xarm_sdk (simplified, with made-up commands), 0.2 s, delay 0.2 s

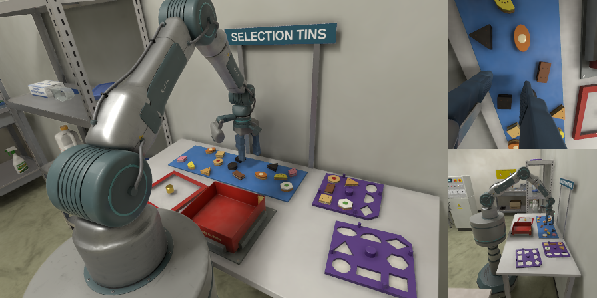R 633 -34 63, -7 4 -100, -75 65 8, 54. Base. Camera -234 -356 611, 80 37 -48, 36 -93 -11
arm.set_servo_cartesian([633.3, -33.9, 63.1, 175.4, -0.6, -130.9])
arm.set_gripper_position(513)
base.move(0.0, 0.0, 0.0)

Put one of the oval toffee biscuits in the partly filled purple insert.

arm.set_servo_cartesian([670.3, 57.0, 62.7, 175.4, -0.1, -131.4])
